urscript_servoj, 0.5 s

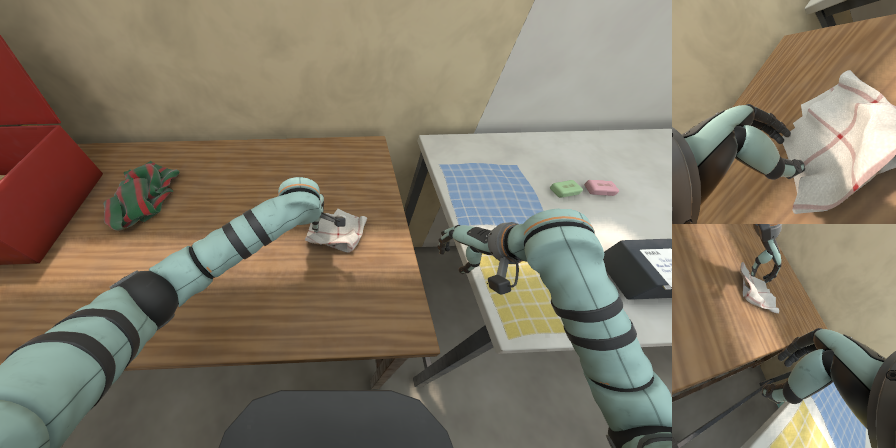R joints 12 35 -2 130 77 -107 37, 411 -238 897, 0 0 -100, 88 48 0, 39, tips 13 13 105, 17 65 106, 3 66 105. L joints 51 21 -46 84 44 -90 78, 565 47 827, 0 0 -100, -100 8 0, 37, tips 12 -15 104, 18 -64 106, 3 -64 105. Torso joints 255. Base. Head 0 46. Camera 131 -1 1375, 61 0 -79, 0 -100 0
servoj([0.2151, 0.6124, -0.0376, 2.2619, 1.3362, -1.8622, 0.6412]) # right
rq_move(130) # right
set_thumb([0.013, 0.013, 0.105]) # right
set_index([0.017, 0.065, 0.106]) # right
set_middle([0.003, 0.066, 0.105]) # right
servoj([0.8867, 0.3652, -0.8057, 1.4717, 0.7656, -1.5632, 1.3697]) # left
rq_move(139) # left
set_thumb([0.012, -0.015, 0.104]) # left
set_index([0.018, -0.064, 0.106]) # left
set_middle([0.003, -0.064, 0.105]) # left
set_torso([0.255])
set_base([0.000, 0.000, 0.0000])
set_head([0.0003, 0.7987])

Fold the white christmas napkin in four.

servoj([0.8755, 0.3604, -0.8185, 1.4476, 0.7357, -1.5227, 1.3617]) # left
set_thumb([0.012, -0.014, 0.104]) # left
